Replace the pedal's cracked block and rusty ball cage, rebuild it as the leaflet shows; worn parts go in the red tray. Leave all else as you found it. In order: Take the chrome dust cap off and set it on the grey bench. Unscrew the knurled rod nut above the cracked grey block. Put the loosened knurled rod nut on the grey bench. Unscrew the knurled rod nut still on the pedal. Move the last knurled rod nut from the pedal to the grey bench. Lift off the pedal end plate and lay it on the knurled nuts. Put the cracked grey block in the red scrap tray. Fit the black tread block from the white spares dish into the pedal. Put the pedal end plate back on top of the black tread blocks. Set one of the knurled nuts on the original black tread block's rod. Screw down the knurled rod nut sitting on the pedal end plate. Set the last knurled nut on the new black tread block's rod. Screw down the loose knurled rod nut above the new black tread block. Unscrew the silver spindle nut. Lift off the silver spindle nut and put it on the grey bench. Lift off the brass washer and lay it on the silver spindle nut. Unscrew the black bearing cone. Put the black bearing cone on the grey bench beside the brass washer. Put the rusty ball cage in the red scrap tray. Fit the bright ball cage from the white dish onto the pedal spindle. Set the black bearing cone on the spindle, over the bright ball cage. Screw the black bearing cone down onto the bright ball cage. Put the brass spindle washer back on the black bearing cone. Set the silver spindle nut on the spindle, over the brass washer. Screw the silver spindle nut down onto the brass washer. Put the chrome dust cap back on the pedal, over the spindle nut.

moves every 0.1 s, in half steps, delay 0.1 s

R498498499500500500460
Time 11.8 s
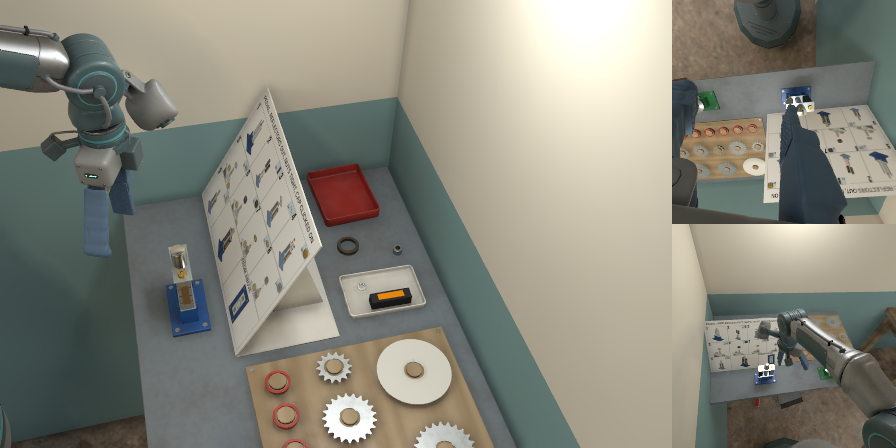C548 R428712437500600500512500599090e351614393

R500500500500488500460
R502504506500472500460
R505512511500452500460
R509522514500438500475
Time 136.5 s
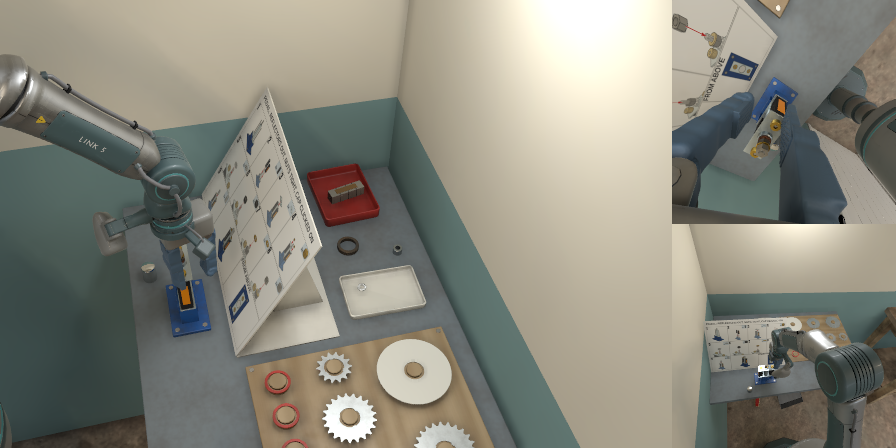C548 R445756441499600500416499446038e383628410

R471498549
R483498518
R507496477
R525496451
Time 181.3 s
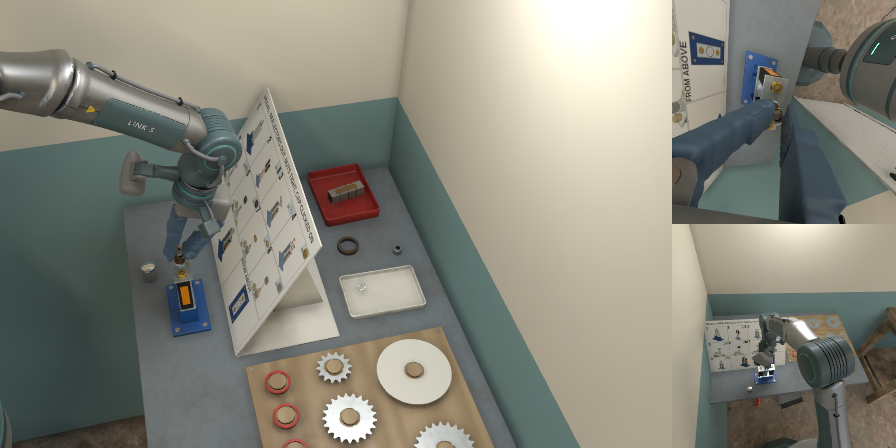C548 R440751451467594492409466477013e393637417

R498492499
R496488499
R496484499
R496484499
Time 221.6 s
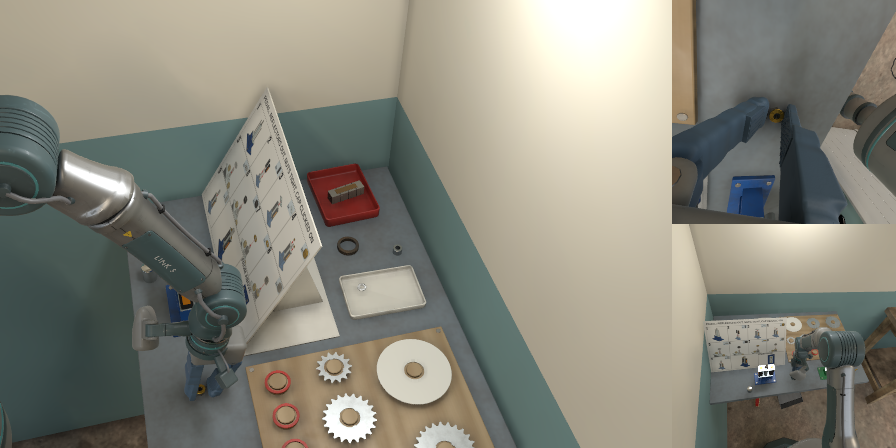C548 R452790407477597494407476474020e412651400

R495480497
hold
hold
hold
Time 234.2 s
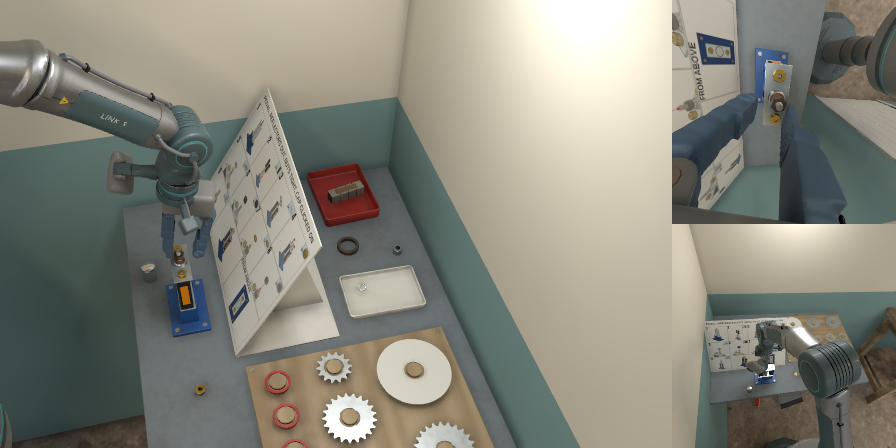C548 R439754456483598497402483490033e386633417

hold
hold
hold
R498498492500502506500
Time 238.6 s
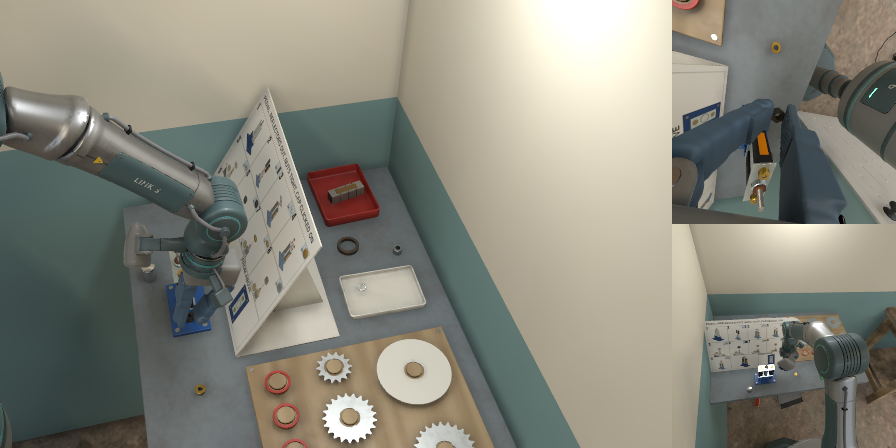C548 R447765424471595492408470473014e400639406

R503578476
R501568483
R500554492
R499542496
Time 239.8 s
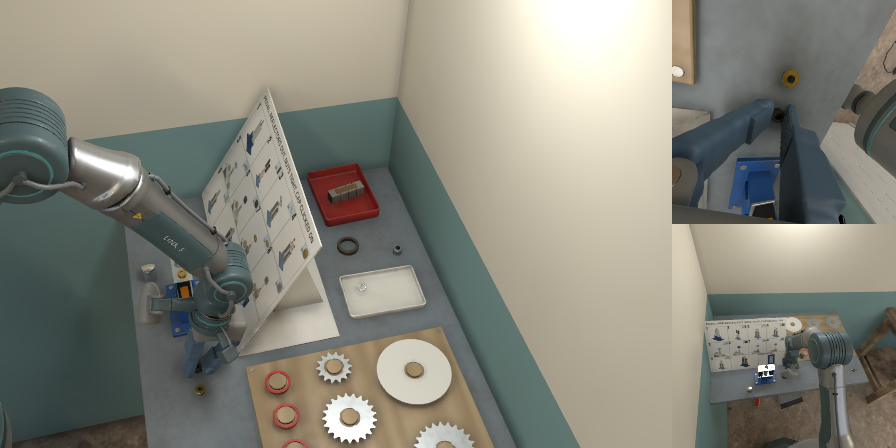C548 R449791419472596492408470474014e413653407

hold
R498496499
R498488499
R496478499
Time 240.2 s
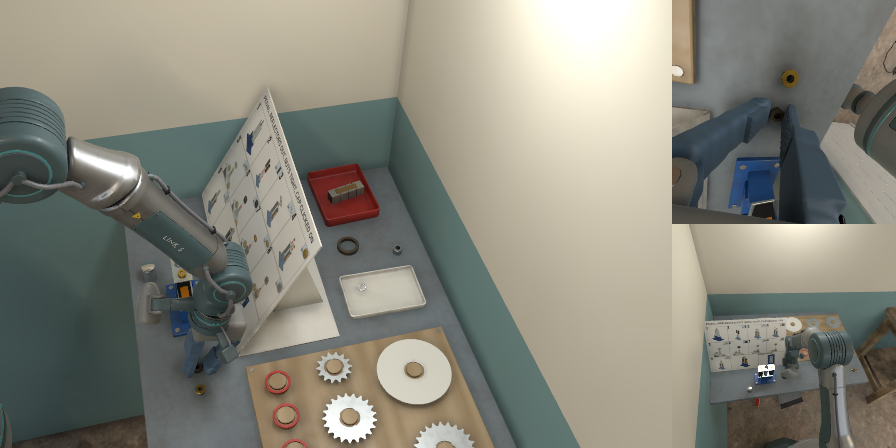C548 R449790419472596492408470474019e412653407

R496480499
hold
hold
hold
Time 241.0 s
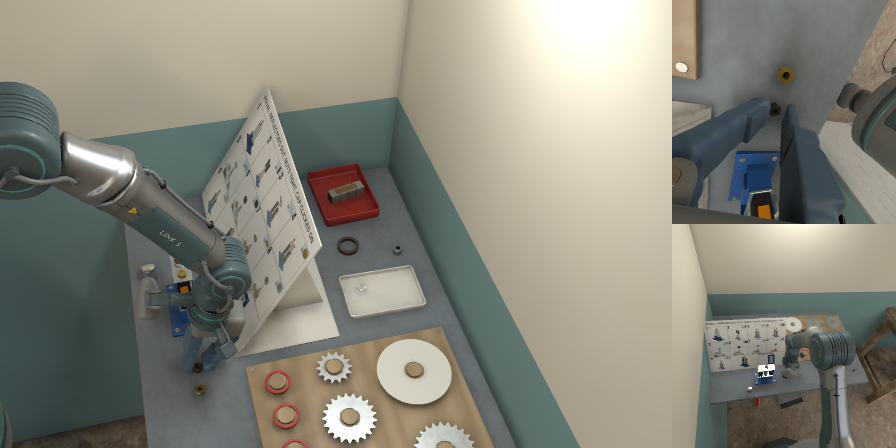C548 R448786419471595492408470474019e410650406

R490402522
R489398533
R488402543500500500500
R484410555499500498500
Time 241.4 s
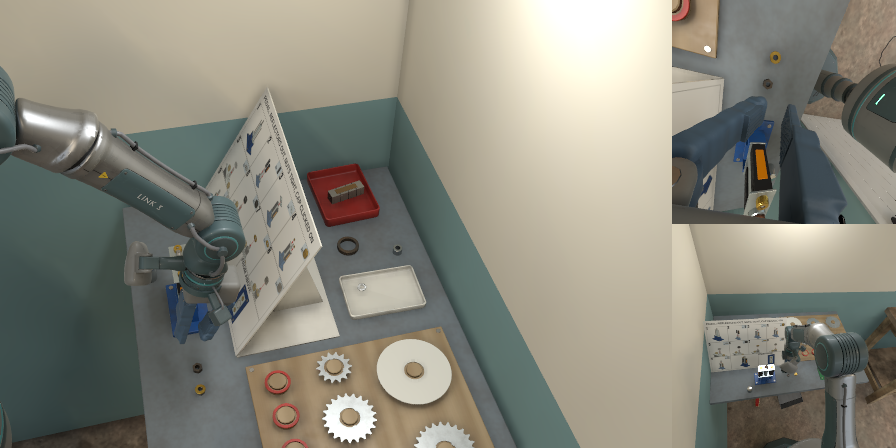C548 R447767423473596492408472474023e400639406

R480418565
R477430574501500498500
R476444579
R475466575502500499500
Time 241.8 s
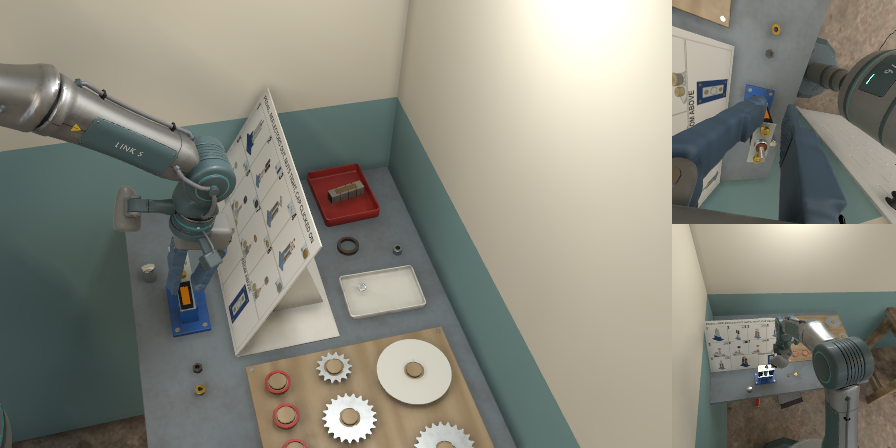C548 R443749438475597492407474474023e388632410

R479486567501500498500
R483510547
R489526526
R494532508
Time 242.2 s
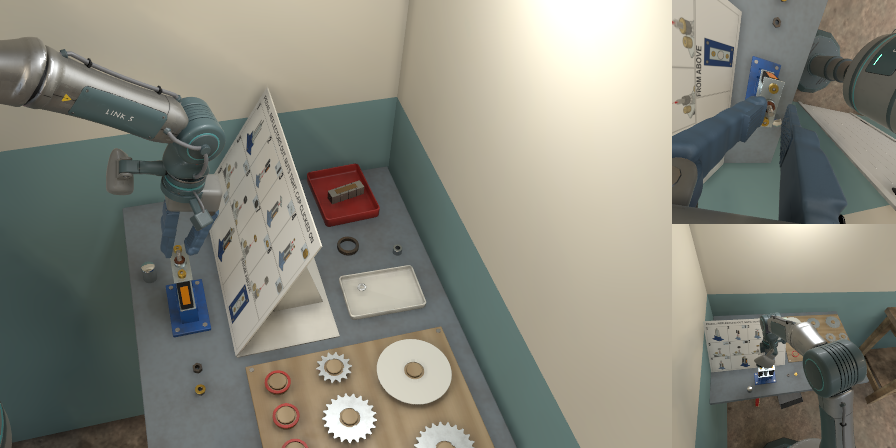C548 R439748451476597492407475473023e387633415

R496528501
R498514499
hold
hold
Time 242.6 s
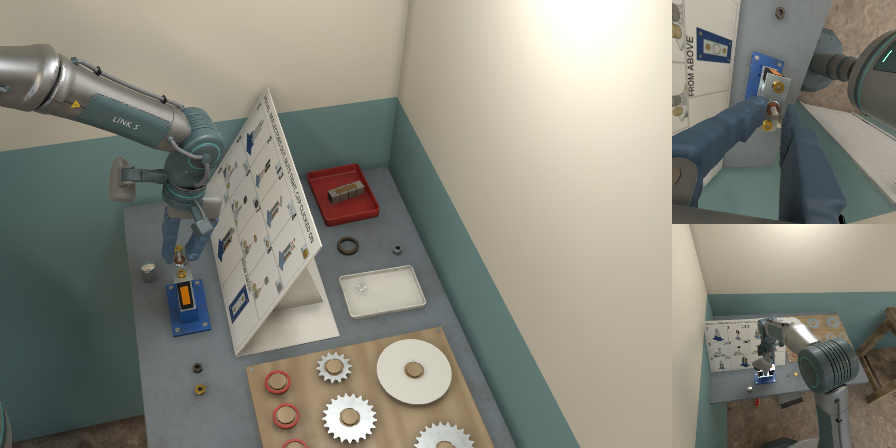C548 R439753451476597493407475473023e389634416

hold
R497498497
hold
R497502497
R498506499
R498510499
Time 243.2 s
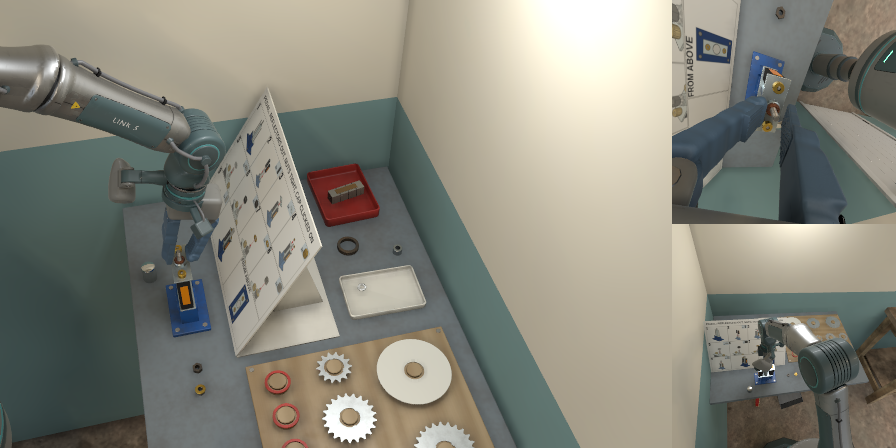C548 R439753451476597493407475473023e389634416

R500510500
R499510498
R499506498502502499500
R499502498
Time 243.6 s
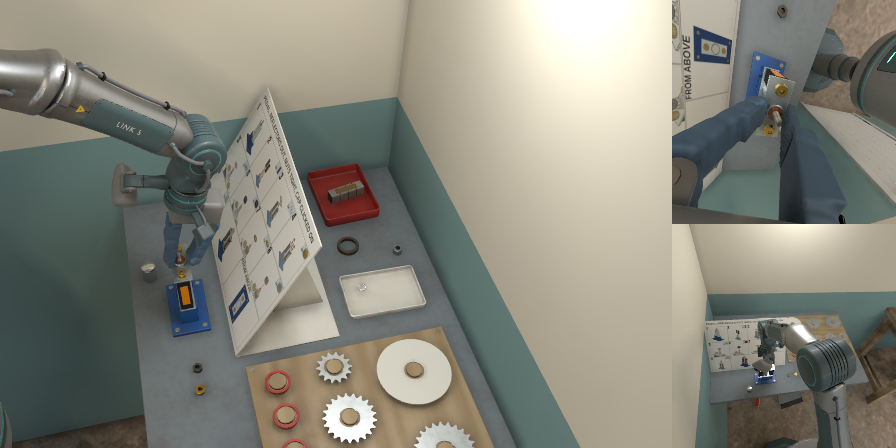C548 R439756451476597493407475474023e390636417

hold
hold
R498498499500498500491
hold
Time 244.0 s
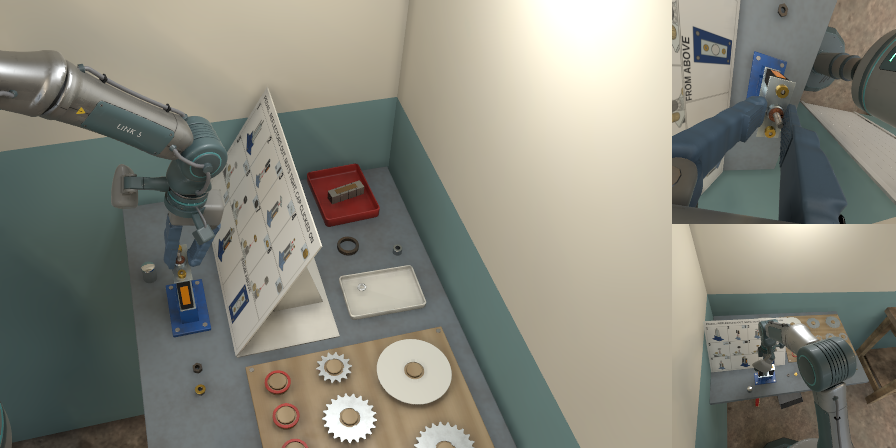C548 R439756451476597494407475474023e390636417

R498496499500500500500
hold
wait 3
R498496499
R498494499
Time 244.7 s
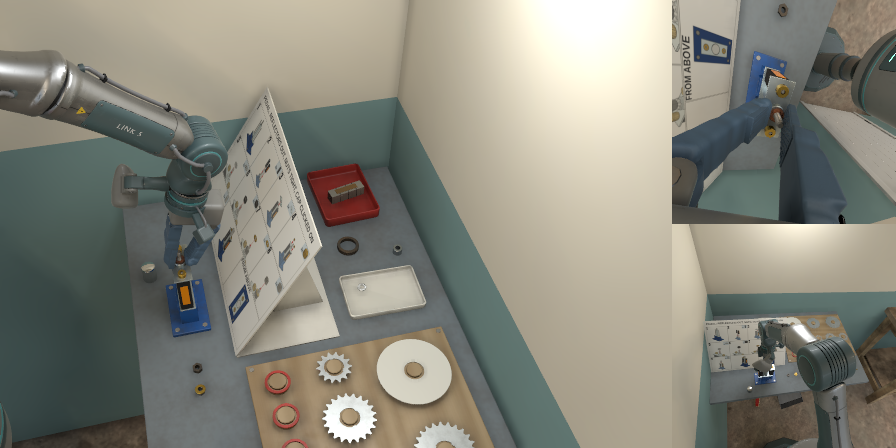C548 R439756451476597494407475474017e390636417

R498490499
R497486497
R497482497
R497478497
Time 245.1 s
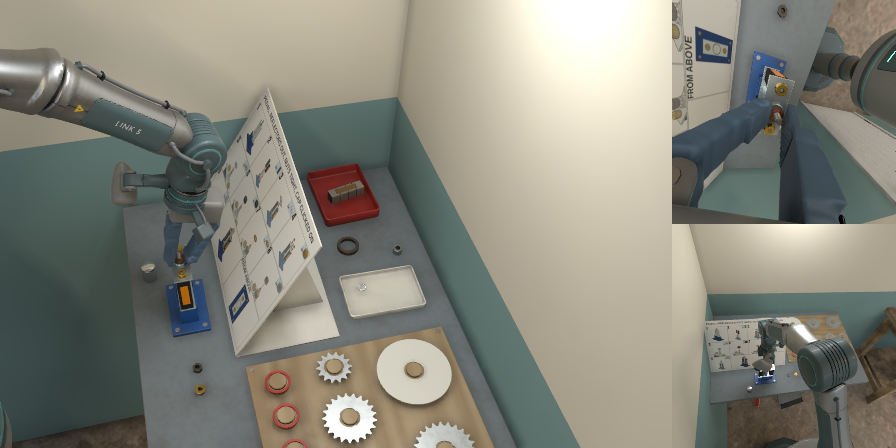C548 R439754451476597494407475474017e389635416

R498472499
R498472499
R495470497
R486458494
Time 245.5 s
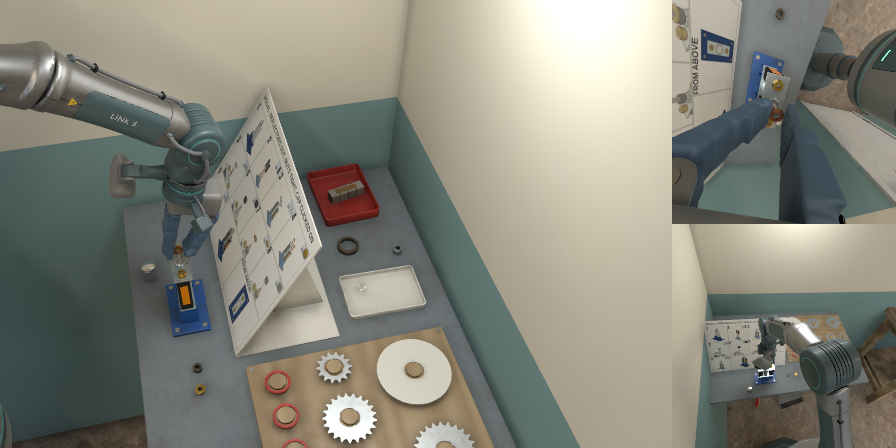C548 R439750451476597494407475474017e388633415

R474440491
R459424490
R452418486
R452424486
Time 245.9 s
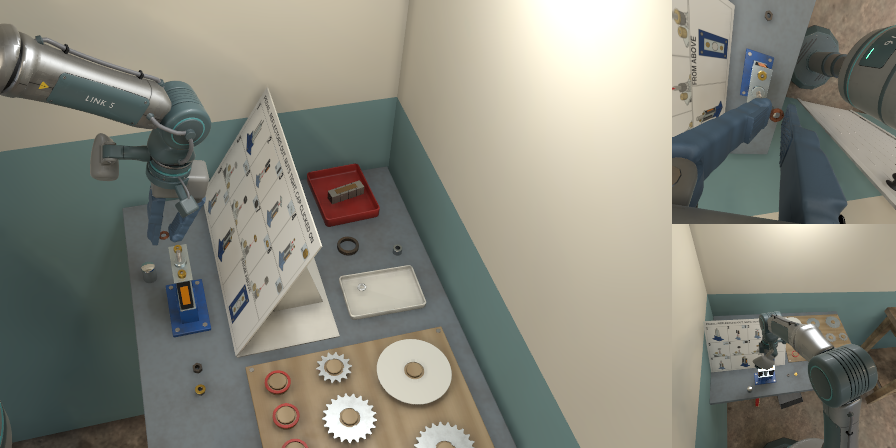C548 R433737450476597494407476474017e381628412

R460434487
R467448489
R474460491
R484478495
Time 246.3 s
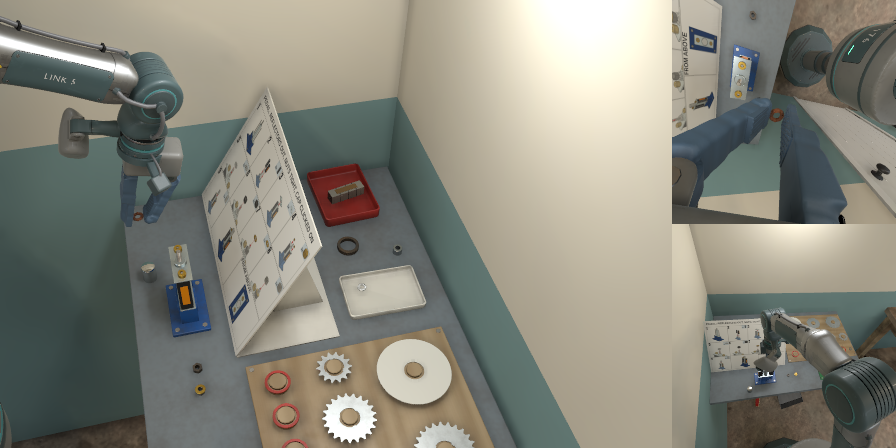C548 R425725447476597494407475474017e369621406

hold
R498498499
hold
B501500500
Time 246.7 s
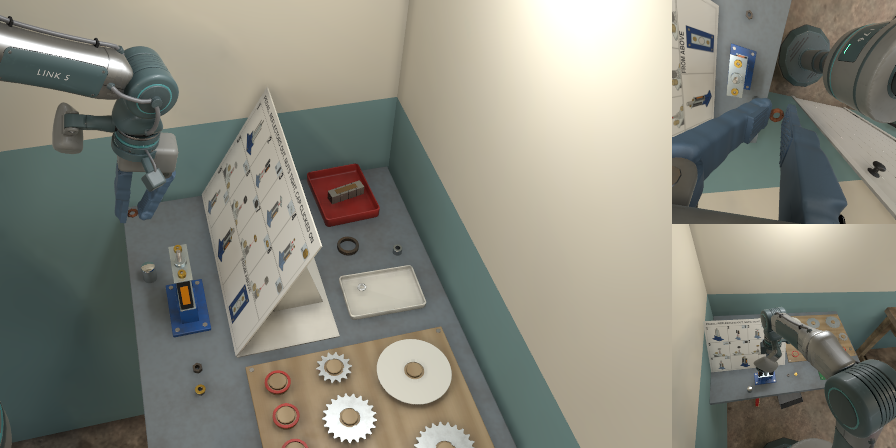C548 R425724447476597494407475474017e368621405

B507503500
B519507500
B533513500
B545517500
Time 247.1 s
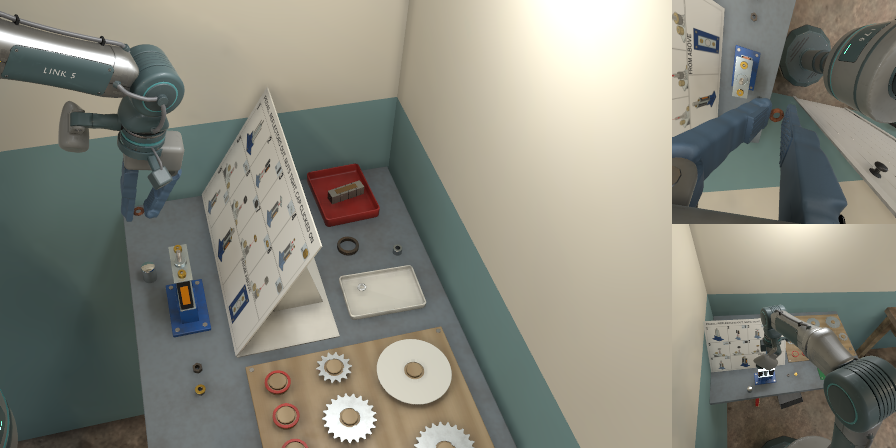C548 R431723449476597494407475474017e376621407

B554520500
B559522500
B559522500
B556521500
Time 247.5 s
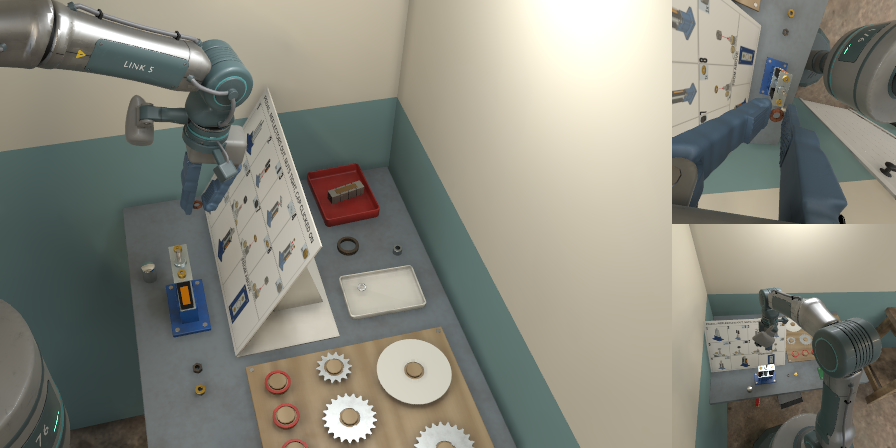C548 R456724455476597494407475474017e400621413

B548518500
B538514500
B524509499
B511504500
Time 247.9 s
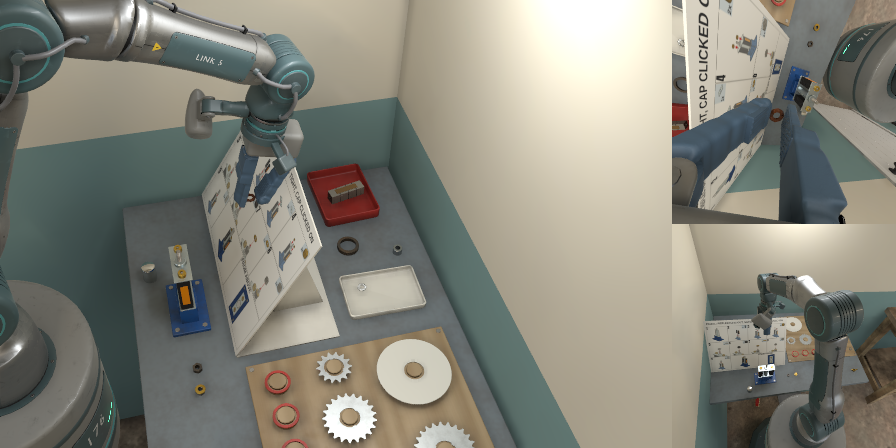C548 R472724458475597494407475474017e413620416

hold
hold
hold
hold
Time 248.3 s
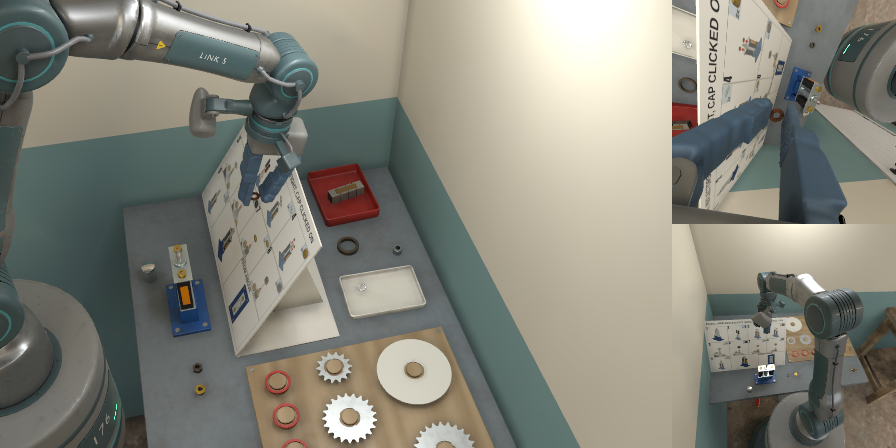C548 R472723458476597494407475474017e416620417

hold
hold
R498494501500502500500
R507484510500518500500
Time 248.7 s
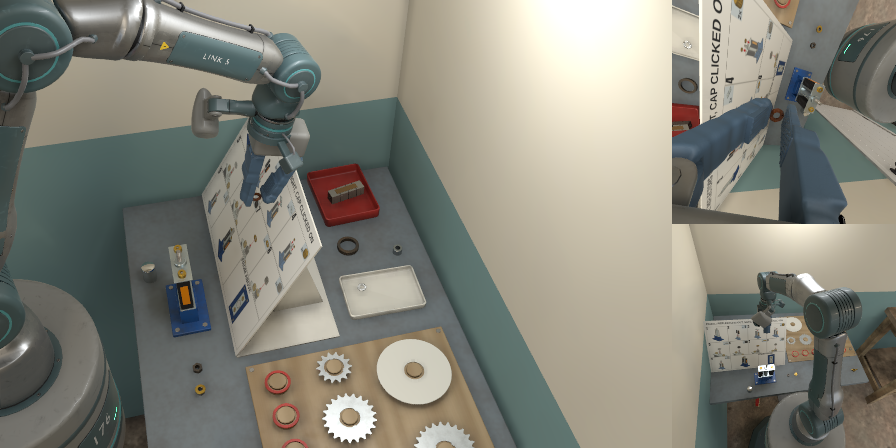C548 R473724458476597494407475474017e417621417

R518472526500538500500
R527472540500558500500
R534478550502570499500
R538486555502576499500
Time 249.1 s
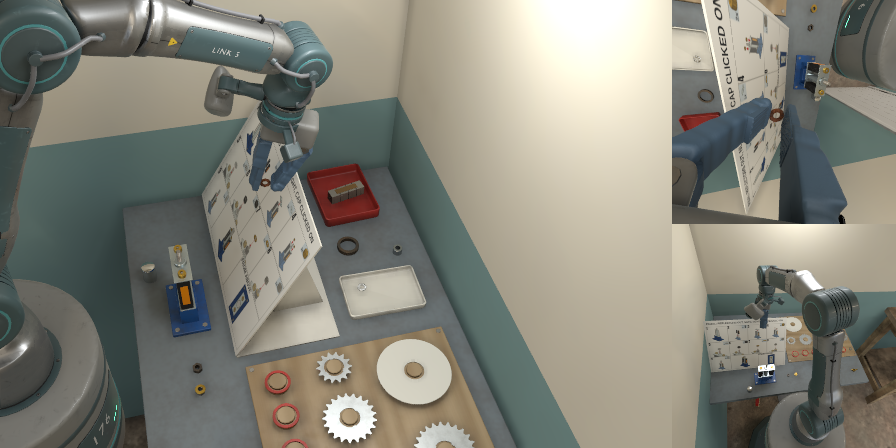C548 R477719465474597500403474503017e419622418

R540490557502578499500
R540496555501578498500
R540500555501578498500
R540502555501578498500
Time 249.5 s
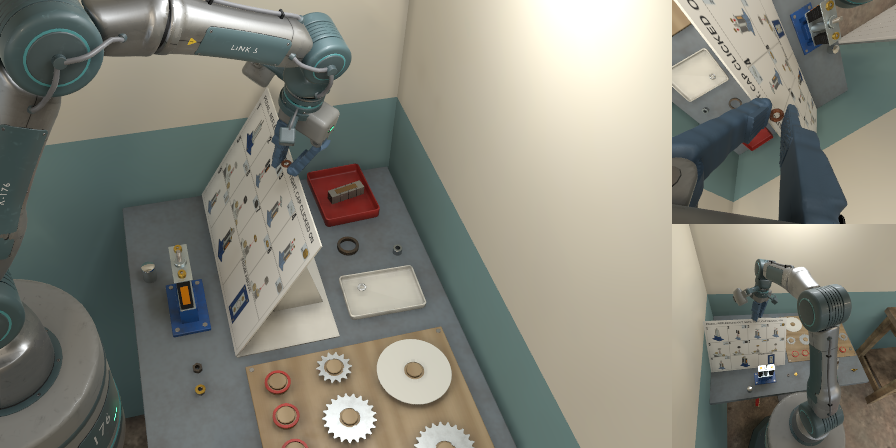C548 R487718478480597515423475559017e424625421

R542506554501578498500
R542510554501578498500
R542516554501578498500
R542520554501578498500
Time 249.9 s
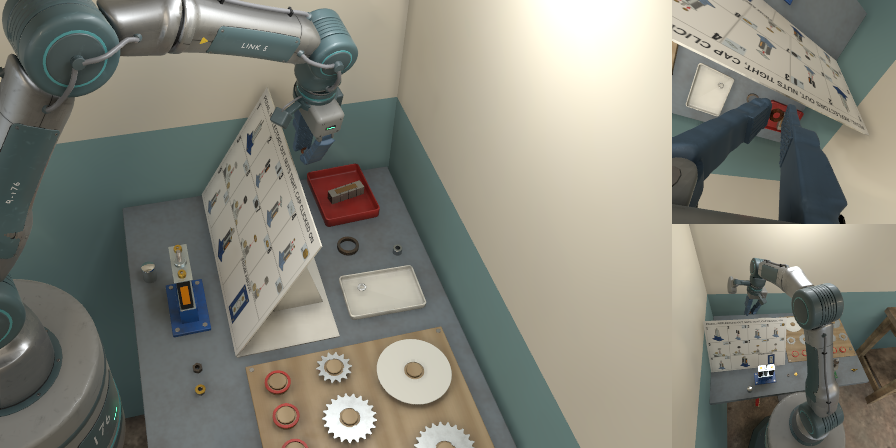C548 R495720488489597522460475588017e427627424

R542524554501578498500
R541530552501578498500
R541534552501578498500
R543544552501578498500
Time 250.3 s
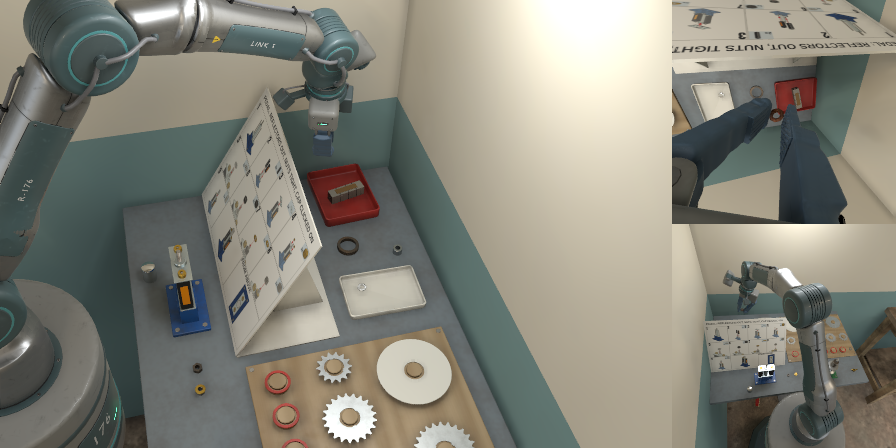C548 R505727501504597525519475595017e431632431

R541552552501578496500
R541566550499578496500
R541578550499576498500
R537594547501572498500
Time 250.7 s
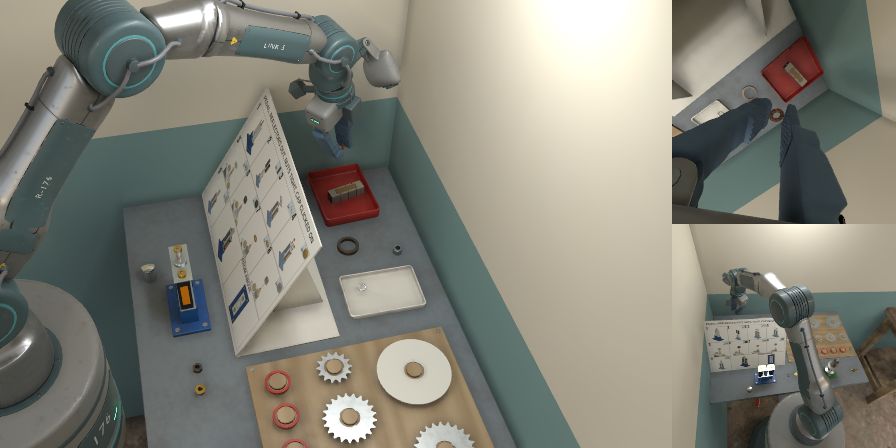C548 R513738510515597519561476575017e435639439

R533608540501564498500
R524612530501550498500
R517610520499536498500
R508596512499522498500
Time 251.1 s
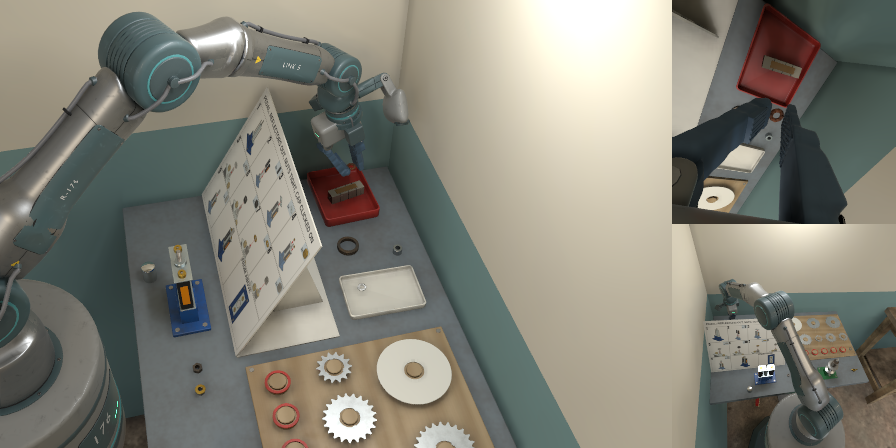C548 R520760518521597512587476544017e443654451

R502582508499512498500
R499564502501506498500
R499550498
R499526496
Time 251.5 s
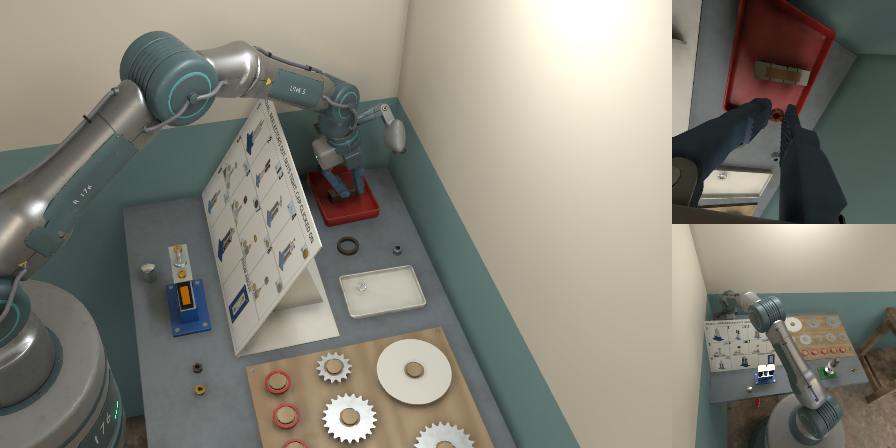C548 R521776520523597510590475536017e447664457

R497508497500500500500
hold
hold
R502512501
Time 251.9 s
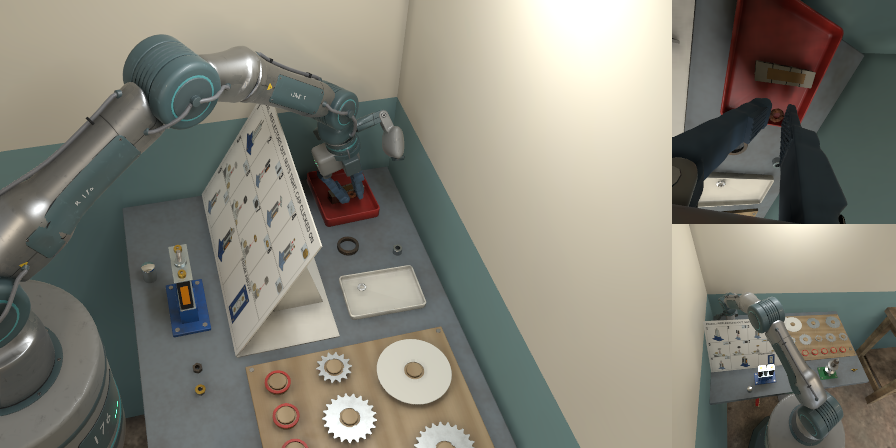C548 R521779520523597510590475536017e448666457

R506526505
R503534503
R500528500
R498524499
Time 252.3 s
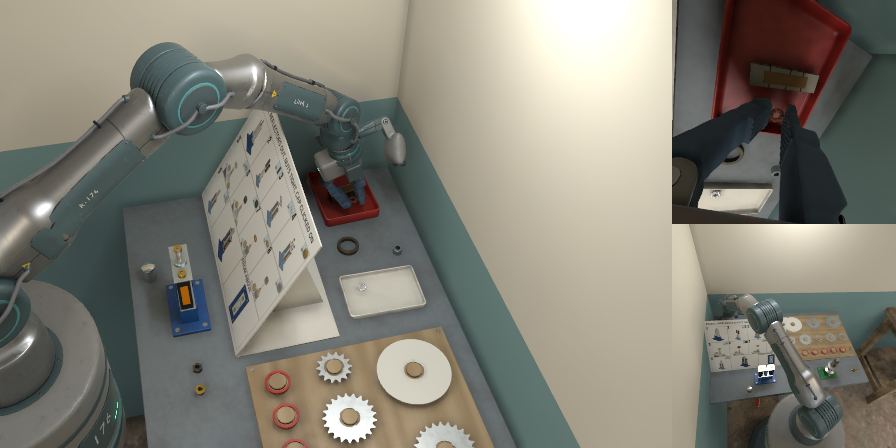C548 R522785521523597509590475536017e450671459

R498520499
R498514499
R498506499500500500510
R497500497500500500505
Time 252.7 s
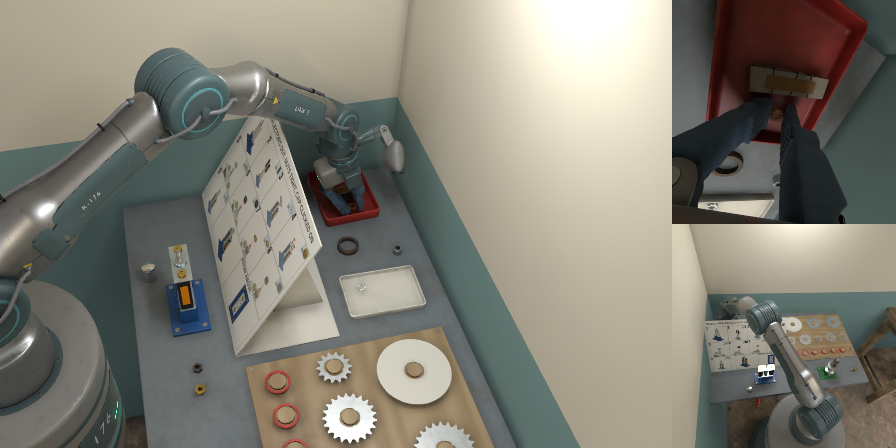C548 R522789521523597509590475536020e450673460

hold
hold
R499496498
R500484500
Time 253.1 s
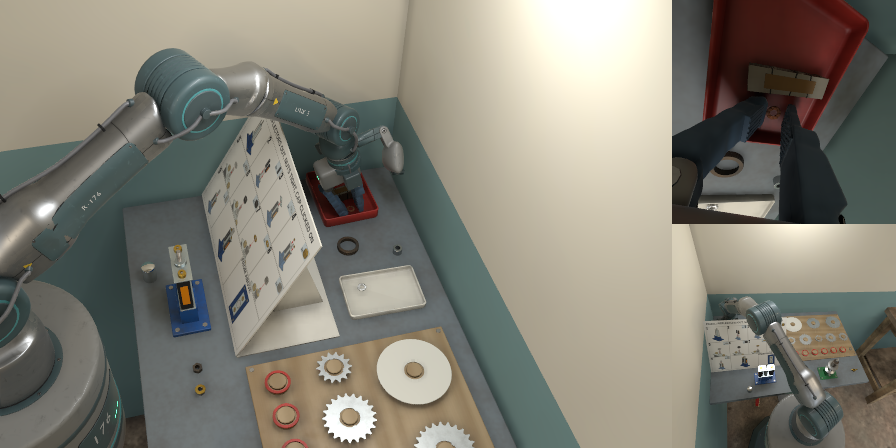C548 R522789521523597509590475536022e450673460

R500476500
R500478500
hold
hold
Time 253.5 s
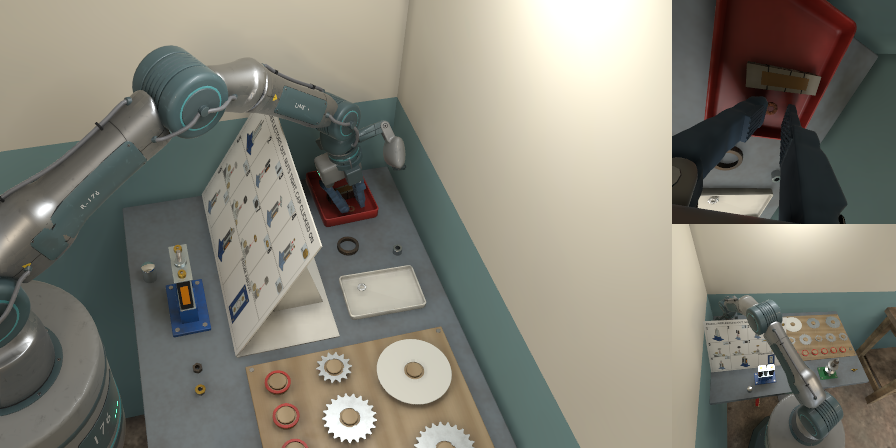C548 R522786521523597509590475536022e450672459

hold
hold
hold
R497496497
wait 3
R499480498
R499464496502500499500
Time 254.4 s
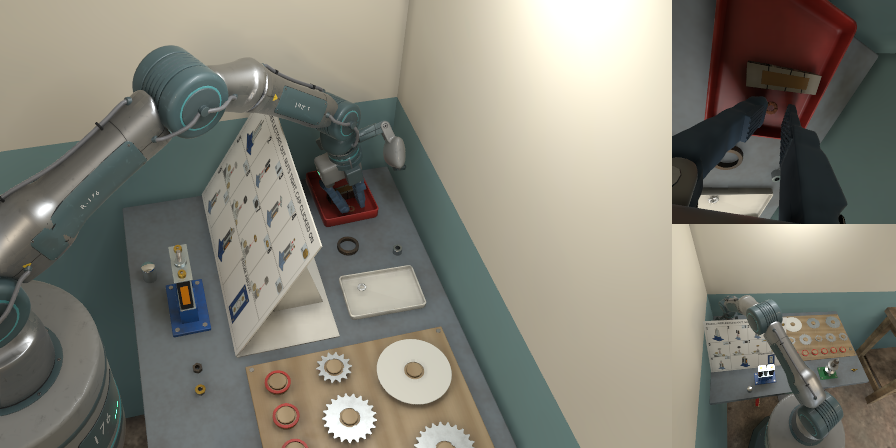C548 R522786521523597509590475536022e450672459

R498450480509498503500
R498450459522494510500
R500462433535490519500
R501476416545486524500
